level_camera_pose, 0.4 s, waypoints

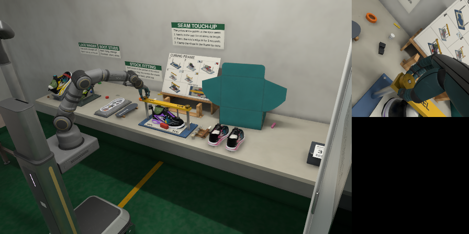R -264 738 1634, 0 100 -1, 52 1 86, 29, tips 13 23 105, 18 66 106, 4 65 105. Base. Camera 922, -3 48 87, 100 7 0
R434685658500600499552501586029t500500500i500500500m500500500 B500500500

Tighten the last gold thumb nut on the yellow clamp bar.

R434685658500600499552501586018t500512497i500491499m500495499
